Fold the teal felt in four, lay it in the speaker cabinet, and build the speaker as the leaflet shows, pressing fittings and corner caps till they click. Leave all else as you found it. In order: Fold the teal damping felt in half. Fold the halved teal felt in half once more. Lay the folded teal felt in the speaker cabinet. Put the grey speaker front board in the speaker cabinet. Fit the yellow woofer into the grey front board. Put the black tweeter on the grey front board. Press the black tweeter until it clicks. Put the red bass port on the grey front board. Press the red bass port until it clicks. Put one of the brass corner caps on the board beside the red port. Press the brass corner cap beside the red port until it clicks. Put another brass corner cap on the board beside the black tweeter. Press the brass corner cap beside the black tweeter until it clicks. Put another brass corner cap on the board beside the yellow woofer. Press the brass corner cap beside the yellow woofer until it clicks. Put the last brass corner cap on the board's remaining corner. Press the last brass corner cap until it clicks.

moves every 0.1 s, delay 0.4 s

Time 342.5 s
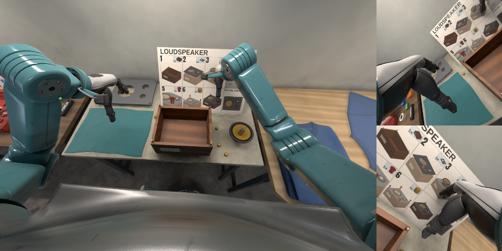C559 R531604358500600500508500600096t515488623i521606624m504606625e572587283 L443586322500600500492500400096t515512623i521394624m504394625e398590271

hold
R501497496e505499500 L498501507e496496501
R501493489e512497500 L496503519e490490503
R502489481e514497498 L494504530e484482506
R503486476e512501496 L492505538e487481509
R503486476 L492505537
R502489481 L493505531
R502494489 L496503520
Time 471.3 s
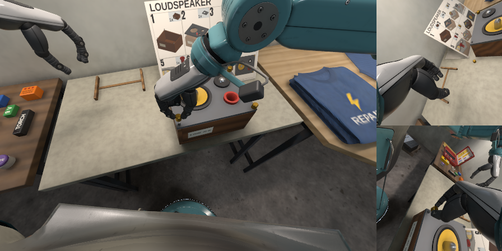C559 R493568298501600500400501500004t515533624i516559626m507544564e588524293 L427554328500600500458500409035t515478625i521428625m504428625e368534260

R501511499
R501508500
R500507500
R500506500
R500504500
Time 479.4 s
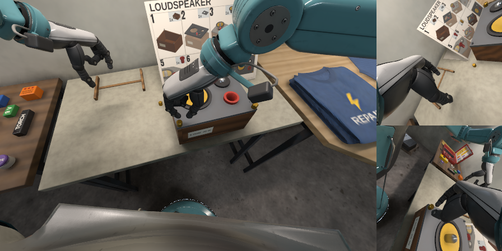C559 R499568299501600500400501505006t515532624i516563625m506543571e594525291 L440565331500600500470499405042t515493625i515416626m506456575e373537271

R545493508500519499500 L537533509501490500500t501495499i501512498m500500498e536516528
R545494508500519500500 L534530508501491500500t500497500i500501500m500500499
R544494509500518500500 L525528505500493500500t500493499i500504499
R544493509500518499500 L513524503t501487498i501509498m500500498
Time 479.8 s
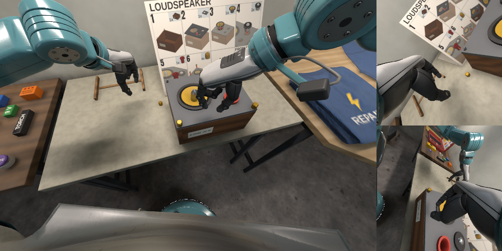C559 R519564303500600500406500534010t515529624i515565625m506543573e614523275 L459581335500600499488499401024t515481625i515426626m506456574e389546289

R544493508500518499500 L504516501t500499500i500501500m500500501
R545493508500518499500 L501507500t500503501i500495501
R545493509500518500500 Li499491502
R545493509500519500500 L500500500500499500500i499495501
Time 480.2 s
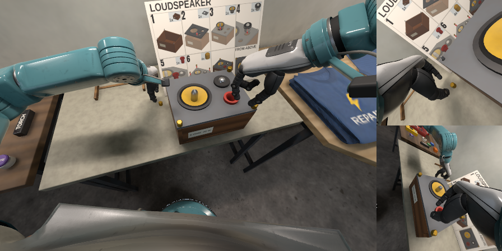C559 R536561306500600500417500555010t515529624i515565625m506544574e622524264 L471593338500600499499499400019t515478624i516431625m506456573e399552296

R545493508500519499500
R545493508500518499500
R543493508500517499500
R542494508500517500500
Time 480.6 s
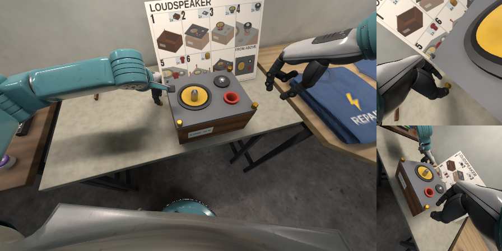C559 R555558309500600500435500576010t515529624i515565625m506544575e629526251 L472597338500600499500499400018t515476624i516430625m506456574e400554296

R536495507500515500500
R527496505500512499500
R516497503500507499500
hold
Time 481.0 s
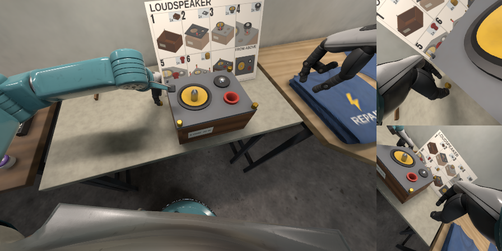C559 R577555313500600500460500592010t515529624i515565625m506544575e633529239 L472597338500600499501499400020t515477624i515429626m506456574e401554296

hold
hold
hold
L500501500t500498500i500501500
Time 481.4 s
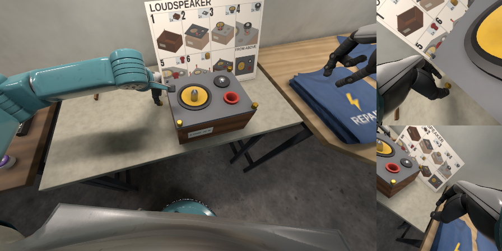C559 R587553315500600500474500597010t515529624i515565625m506544575e634529236 L472597338500600499501499400020t515477624i515429626m506456574e401554296

L500506500t500494500i500506500
L500512501t500494500
L500514501t500495500i500506500
L500513500t500495500i500506500
L500508500t500496500i500506500
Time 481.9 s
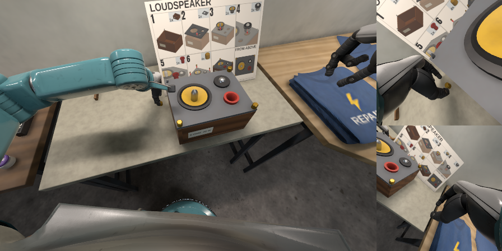C559 R587553315501600500474500596010t515529624i515565625m506544575e634529236 L472597338500600499501499400019t515477624i515429626m506456574e401554296

Lt500496500i501506500
Lt500495500i501506500
Lt499498500i500502500
Lt500496498i500505498
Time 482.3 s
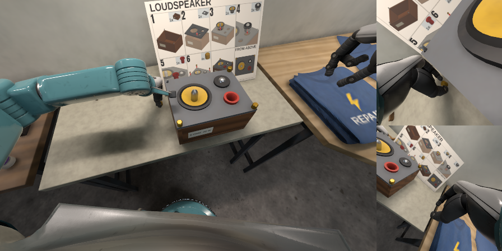C559 R587553315501600500474500596010t515529624i515565625m506544575e634529236 L472603339500600499501499400007t515469625i515438626m506456574e401557295

Lt501493498i501508497m500500497
hold
Lt501492498i501508498m500500497
Lm500500497
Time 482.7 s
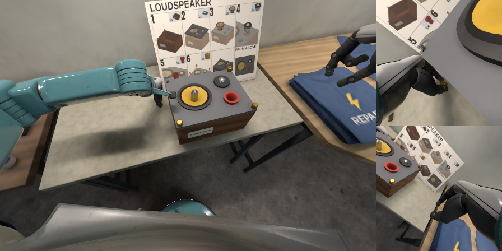C559 R587553315501600500474500596010t515529624i515565625m506544575e634529236 L472603339500600499501499400004t515468625i515440626m506456574e401557295

Lm500500497
Lm500500497
hold
L500498500m500500497
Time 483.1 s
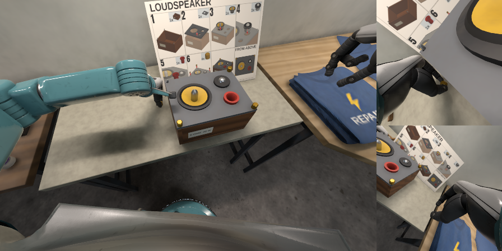C559 R587553315501600500474500596010t515529624i515565625m506544575e634529236 L472603339500600499501499400004t515468624i516441626m506456571e401557295

L500488500
L500475500e499486504
L500461500m500500497e501478507
L500451500
L502446501
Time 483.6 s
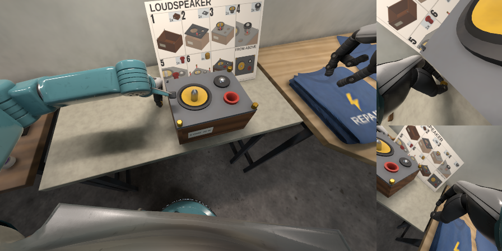C559 R587553315501600500474500596010t515529624i515565625m506544575e634529236 L472602339500600499501499400004t515467624i516441626m506456567e401557296

L507446501
L518453501
L527464502
L524484502e523487511
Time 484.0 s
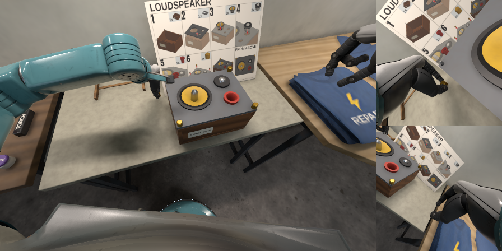C559 R587553315501600500474500596010t515529624i515565625m506544575e634529236 L472584339500600500501500400004t515467624i516441626m506456564e402547298

L514500501
L505505500
hold
hold
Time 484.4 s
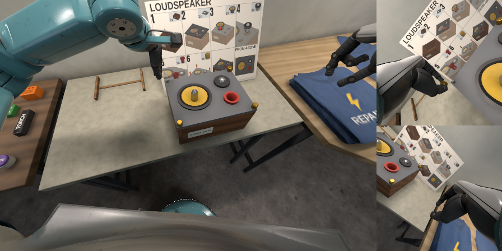C559 R587553315501600500474500596010t515529624i515565625m506544575e634529236 L479568339500600499501499400004t515467624i516441626m507456564e409540303

hold
hold
L500506500
L500512499
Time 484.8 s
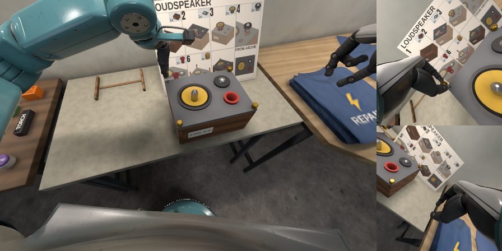C559 R587553315501600500474500596010t515529624i515565625m506544575e634529236 L482568339500600499501499400004t515467624i516441626m507456564e413539305

L500512499
L500509500
L500507500
L500506500
hold
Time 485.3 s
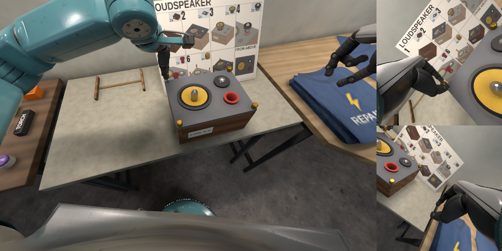C559 R587553315501600500474500596010t515529624i515565625m506544575e634529236 L482571339500600499501499400004t515467624i516441626m507456564e412541304

L500501500
hold
hold
Lt500496499i500504499
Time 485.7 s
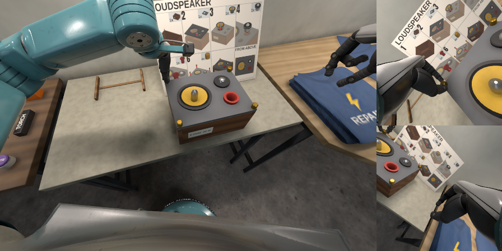C559 R587553315501600500474500596010t515529624i515565625m506544575e634529236 L483574339500600499501499400004t515467624i516441626m507456564e412543304

Lt500501500i500501500
Li500499500
Lt500502500i500498500
Lt500502500i500497500
Lt500503500
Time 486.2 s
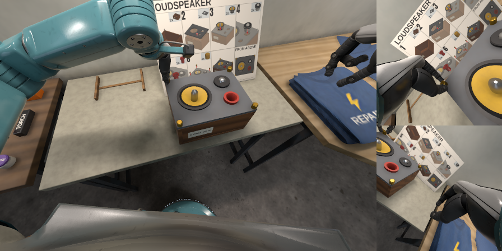C559 R587553315501600500474500596010t515529624i515565625m506544575e634529236 L482574339500600499501499400005t515468625i516441626m507456564e412543304

Lt500503500i499495500m500501503
Lt500501500m500501507
Li500497499
hold
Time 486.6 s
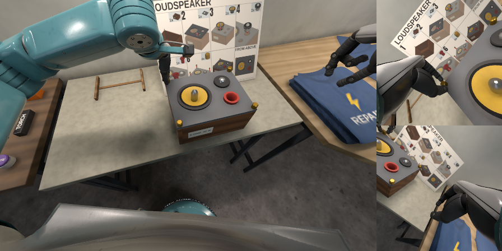C559 R587553315501600500474500596010t515529624i515565625m506544575e634529236 L482574339500600499501499400008t515471625i516438626m506456564e412543304

Lm500500502
Lm500500502
L500498499m500500502
L499495498m500500502
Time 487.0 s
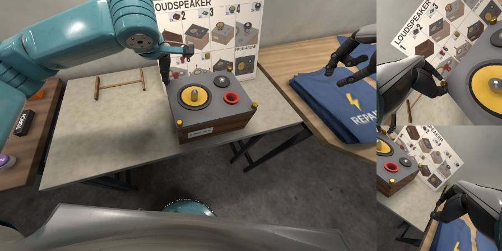C559 R587553315501600500474500596010t515529624i515565625m506544575e634529236 L482574339500600499501499400011t515472625i515435626m507457570e412543304

L499492497m500500502
L498492497m500499502
L499494498
L499497500
L500499500
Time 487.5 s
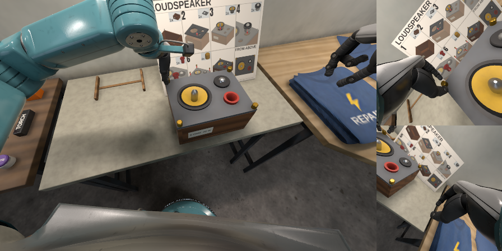C559 R587553315501600500474500596010t515529624i515565625m506544575e634529236 L482572339500600499501499400011t515472625i516434625m507457573e412542304

hold
hold
Lt500494500i500504500
hold
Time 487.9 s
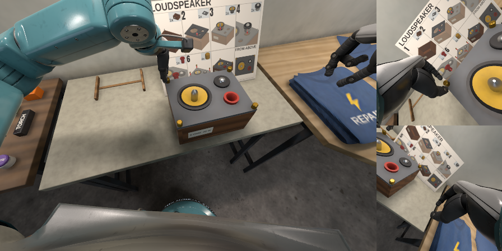C559 R587553315501600500474500596010t515529624i515565625m506544575e634529236 L482570338500600499501499400011t515472625i516434625m507456574e412541304

Lt500494500i500504500
Lt500495500i500504500
Lt500495500i500504500
Lt500495500i500504500
Lt500495500i501505500
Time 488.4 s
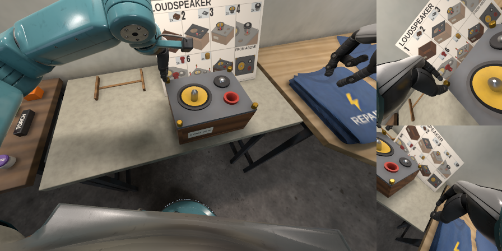C559 R587553315501600500474500596010t515529624i515565625m506544575e634529236 L482570338500600499501499400004t515467625i516438625m507456574e412541304

Lt500495500i501504500
L500501500i501505500
L500504500i500505500
L500506500i500505500
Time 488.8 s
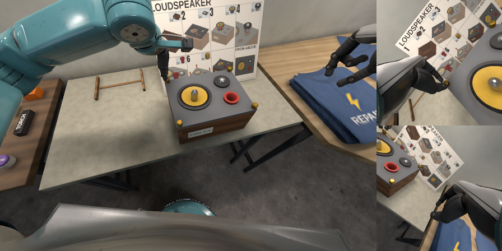C559 R587553315501600500474500596010t515529624i515565625m506544575e634529236 L482570338500600499501499400000t515462625i516442625m507456574e412541304

L500507500t500493498i501505498m500500499
L499509500i501506498m500500497
L499509500
L499510499t500498499i500501500
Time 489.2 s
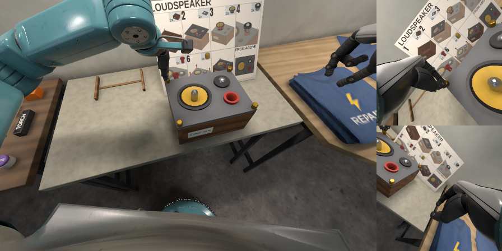C559 R587553315501600500474500596010t515529624i515565625m506544575e634529236 L482571338500600499501499400000t515459625i516446626m507456574e412541304

L499511499
L499512499m500500501
Lt502481493i503516493m500500499
Lt502478492i503518492m500500497
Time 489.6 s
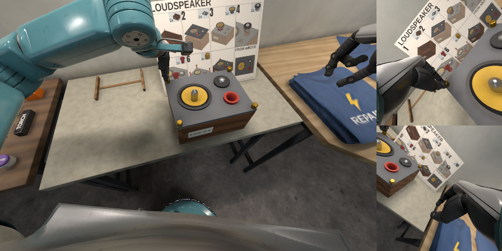C559 R587553315501600500474500596010t515529624i515565625m506544575e634529237 L482572339501600501501501400000t515460625i517449625m507456572e411542304

Li503518492
Lt503478491i504519491m500500497
L501500500499501501500t502483493i501515493m500500499
L501500498498501501500t502500498i499498499m500500502
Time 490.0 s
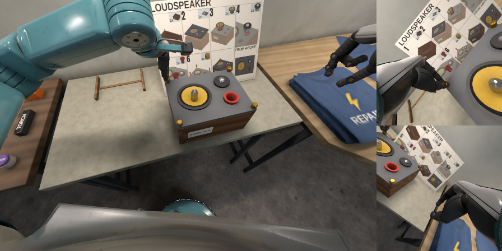C559 R587553315501600500474500596010t515529624i515565625m506544575e634529237 L482572339501600501501501400000t515459625i517450625m507456571e411542304

L499495498t501521500i497479500m500500505
L495486497499501501500t500529500i495472500m500500506
L485482497500503500500i496475500
L470485495500507500500t500514500
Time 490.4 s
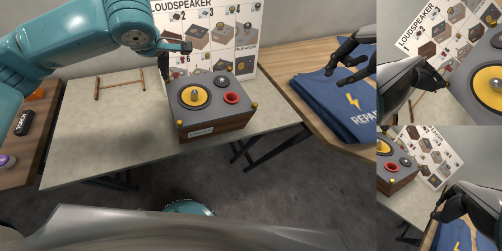C559 R587553315501600500474500596010t515529624i515565625m506544575e634529236 L482571338501600500500500400000t515457624i522449625m507456569e411542304

L458488492500510500500
L453489491500510500500
L453489491499510500500
L453489492499511500500e456494461
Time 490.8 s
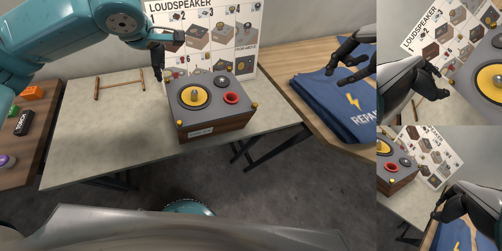C559 R587553315500600500474500596010t515529624i515565625m506544575e633529236 L475565337500600500495500400030t515484624i515422625m507456574e405540301

L453489492500511500500
L452488492500511500500
L454489491499510500500
L456489492499510500500
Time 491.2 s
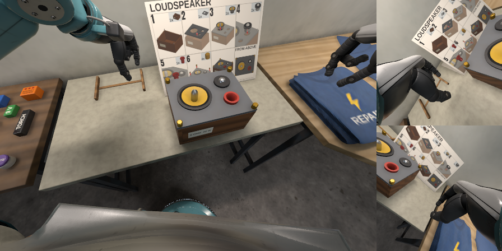C559 R587553315500600500474500596010t515529624i515565625m506544575e634529236 L458561333500600500482500402032t515486624i515420625m507456574e390539291

L462491493500508500500
L471493495500506500500
L482496497500504501500
hold
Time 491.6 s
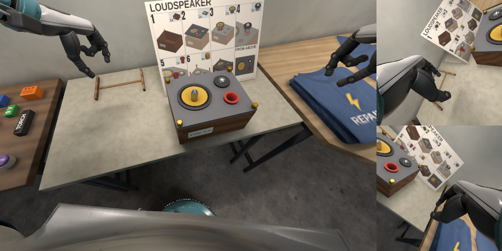C559 R587553315500600500474500596010t515529624i515565625m506544575e634529236 L436556329500600499464500407032t515486625i515420625m507456574e372536268

hold
L500500501
hold
L500500500
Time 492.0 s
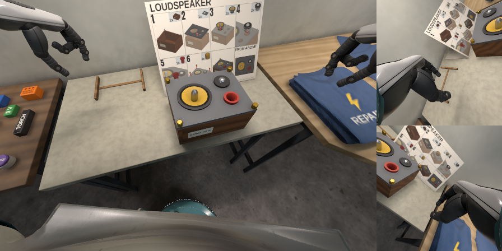C559 R587553315500600500474500596010t515529624i515565625m506544575e634529236 L427554328500600500458500409032t515486625i515420625m507456574e369535261

hold
hold
hold
hold
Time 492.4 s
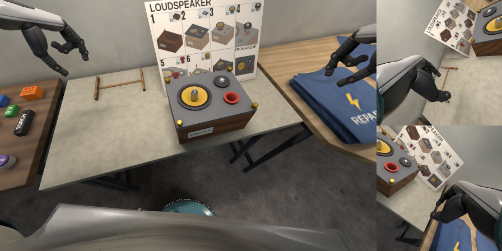C559 R587553315501600500474500596010t515529624i515565625m506544575e634529236 L427554328500600500459500409032t515486625i515420625m507456574e369535261

hold
hold
hold
hold
